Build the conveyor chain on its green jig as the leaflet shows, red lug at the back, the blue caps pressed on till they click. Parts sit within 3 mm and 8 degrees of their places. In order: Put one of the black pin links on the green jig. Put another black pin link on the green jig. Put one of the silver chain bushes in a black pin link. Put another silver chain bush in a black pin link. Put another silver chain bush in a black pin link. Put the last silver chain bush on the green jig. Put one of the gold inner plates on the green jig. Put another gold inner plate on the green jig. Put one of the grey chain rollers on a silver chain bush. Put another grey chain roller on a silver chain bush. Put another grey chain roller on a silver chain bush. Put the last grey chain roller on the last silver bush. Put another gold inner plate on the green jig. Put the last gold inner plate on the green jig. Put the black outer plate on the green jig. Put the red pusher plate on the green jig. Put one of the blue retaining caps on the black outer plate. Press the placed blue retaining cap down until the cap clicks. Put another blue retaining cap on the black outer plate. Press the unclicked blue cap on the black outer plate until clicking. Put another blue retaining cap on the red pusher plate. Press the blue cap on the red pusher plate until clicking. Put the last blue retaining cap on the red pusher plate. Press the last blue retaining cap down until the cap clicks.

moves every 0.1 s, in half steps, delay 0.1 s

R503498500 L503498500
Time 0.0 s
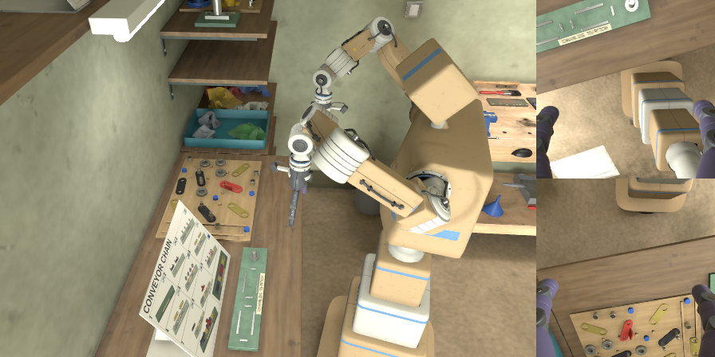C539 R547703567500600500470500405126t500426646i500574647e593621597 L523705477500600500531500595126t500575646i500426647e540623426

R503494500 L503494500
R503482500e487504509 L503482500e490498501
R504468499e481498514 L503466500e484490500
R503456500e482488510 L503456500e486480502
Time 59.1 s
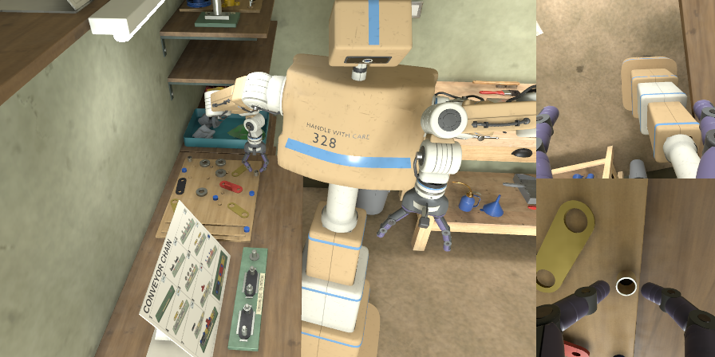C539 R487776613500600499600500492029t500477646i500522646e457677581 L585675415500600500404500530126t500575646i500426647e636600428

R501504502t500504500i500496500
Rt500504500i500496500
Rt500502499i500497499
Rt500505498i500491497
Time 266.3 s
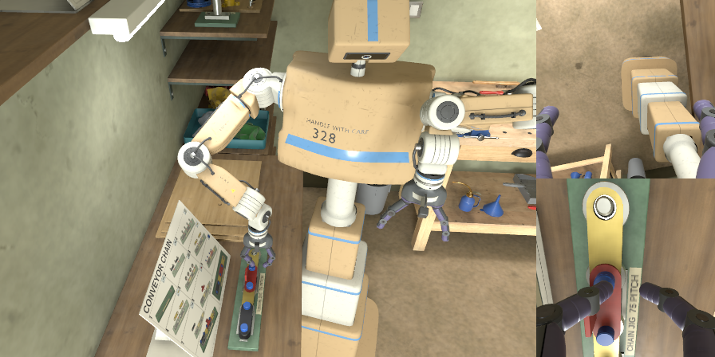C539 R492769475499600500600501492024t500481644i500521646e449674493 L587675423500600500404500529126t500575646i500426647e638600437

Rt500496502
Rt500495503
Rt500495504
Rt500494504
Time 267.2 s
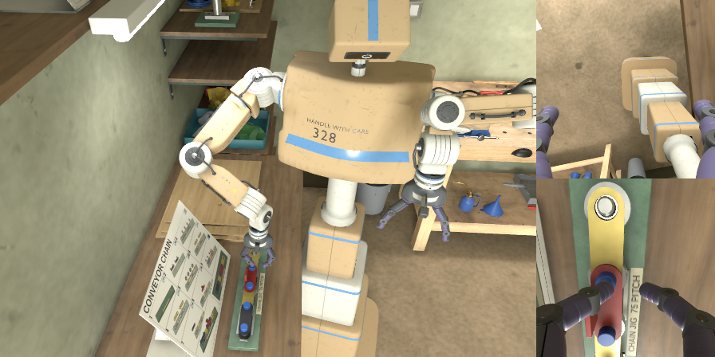C539 R492768475498600500600502492024t500480645i500521646e449674492 L587675423500600500404500529126t500575646i500426647e637600437

Rt500491504
R501516502t500487504i500504500
R501498502t500473502i500515500
R500476503t500468501i500516500
R497450524t500472499
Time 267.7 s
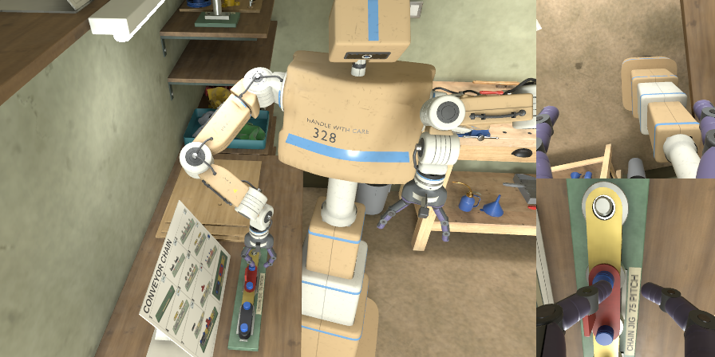C539 R493767475498600500600502492049t500464648i500529647e449673492 L587675422500600500404500529126t500575646i500426647e637600437

R501432550t500499499i500506500e479454494
R505436575t500510499e481442485
R504450592t500512499e493448483
R503460601t500507499e498470489
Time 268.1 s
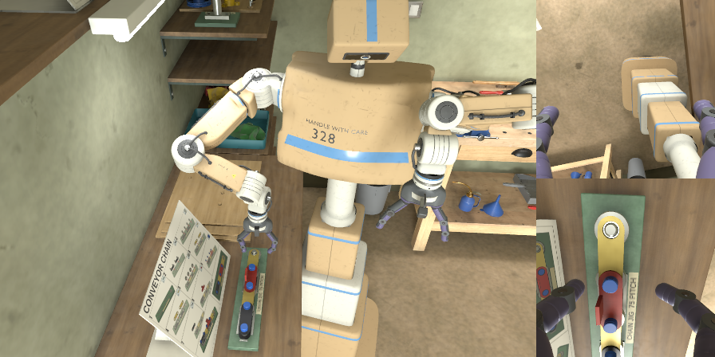C539 R493756484500600499600500492066t500455647i500537647e445665491 L586675423500600500404500529126t500575646i500426647e638600437

R503466601t500503500e508490488
R502476581e515492481
R511486555502498499500e529482464
R513492542503498497500e570434425
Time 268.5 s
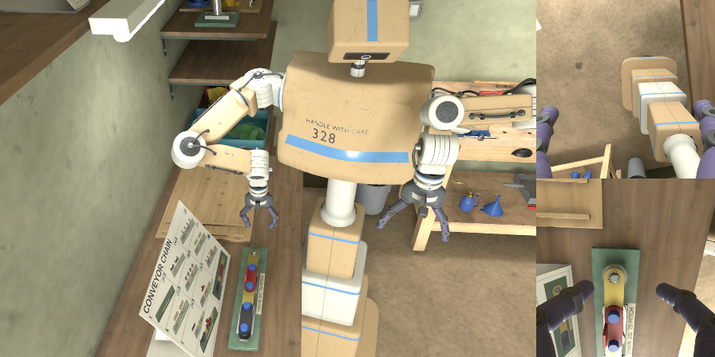C539 R493749504500600499600500492060t500461646i500538647e446661488 L586675423500600500404500529126t500575646i500426647e638600437

R500494524503500503500e573424423
R490494506e535454467
Re503482495
hold
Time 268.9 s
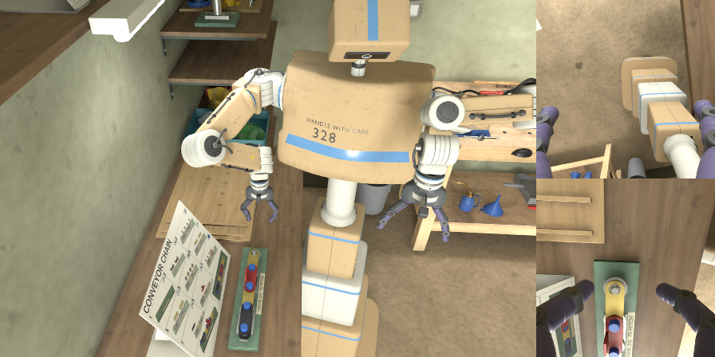C539 R493748509499600500600501493060t500462646i500538647e459651475 L587675422500600500404500529126t500575646i500426647e638599437

hold
hold
hold
hold
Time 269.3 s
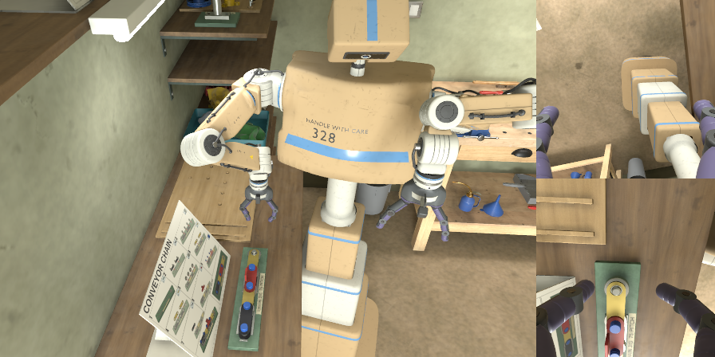C539 R493748509500600500600500493060t500462646i500538647e459650475 L586675423500600500404500529126t500575646i500426647e638599437

hold
hold
hold
hold
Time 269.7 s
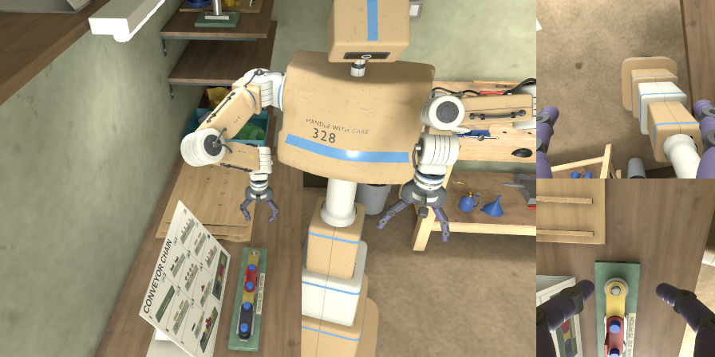C539 R493748509500600500600500493060t500462646i500538647e459650475 L586675423500600500404500529126t500575646i500426647e638599437

hold
hold
hold
hold
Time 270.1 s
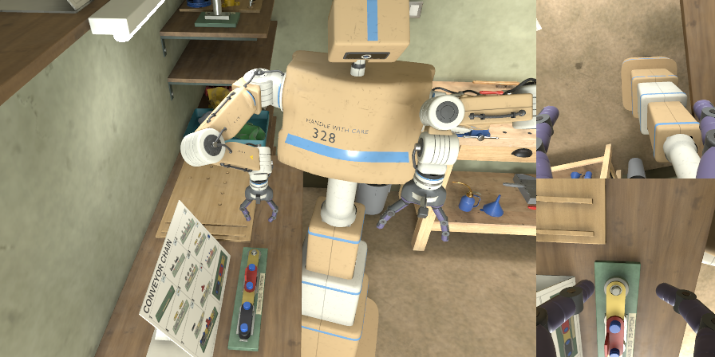C539 R493748509500600500600500493060t500462646i500538647e459650475 L586675423500600500404500529126t500575646i500426647e638599437

done
